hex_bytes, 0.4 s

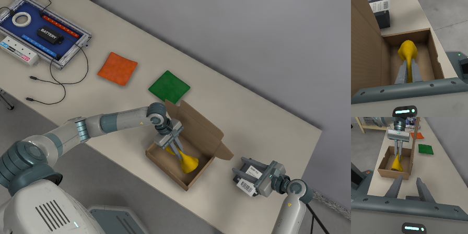R 349 1200 324, -58 64 51, 66 1 75, 50. L 124 1322 401, 43 82 -38, -66 0 -75, 12. Base. Camera 2209, 7 91 40, 100 -8 0

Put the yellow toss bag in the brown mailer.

8008008008008008009C37557DD9027FB7B4809F0D800800800
